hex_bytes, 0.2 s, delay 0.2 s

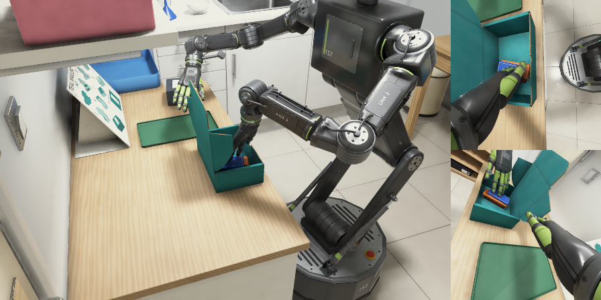R -132 677 1226, -3 99 -16, -15 -17 -97, 28, tips 56 104 74, 26 140 101, 4 153 102, -18 145 97, -40 123 85. L 83 703 929, 41 85 -34, 66 -53 -53, 30, tips 56 -104 74, 26 -141 100, 3 -156 99, -17 -145 97, -40 -123 85. Base. Camera 1589, -2 59 81, 100 3 0

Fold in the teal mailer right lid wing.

92376880B80280C7BBB4E8008008008008008008008008008008008008008008008028027FD800800800B4C8008008008008008008087ED7F3800800800800800800800800800
